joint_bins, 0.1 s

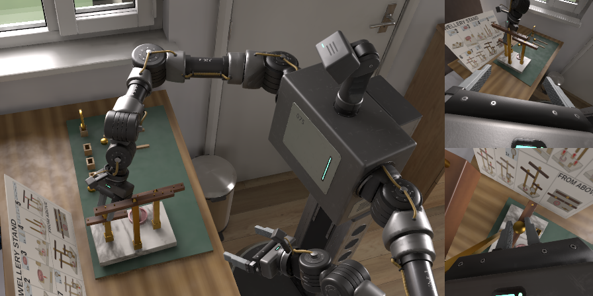R joints 90 33 -94 88 -64 -11 -67, 657 -198 188, 37 21 -90, 51 -86 1, 25. L joints 88 67 -79 144 -34 -4 -89, 416 140 357, 33 -83 -46, -94 -30 -13, 110. Torso joints 798. Base. Camera 885 645 1503, -38 -53 -76, -87 49 9

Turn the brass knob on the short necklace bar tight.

128 128 128 128 128 128 128 92 128 128 128 128 128 128 128 255 128 128 128 128
